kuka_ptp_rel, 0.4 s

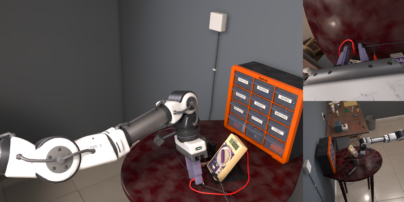R joints -31 63 -35 41 12 -98 19, 795 428 761, 24 -19 -95, -49 82 -29, 29. Torso joints 612. Camera 813 -228 1320, -20 87 -44, 97 22 1

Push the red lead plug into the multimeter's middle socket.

PTP_REL {A1 0.04, A2 0.04, A3 0.01, A4 0.10, A5 0.01, A6 -0.12, A7 -0.08}
GRIP(19.3)
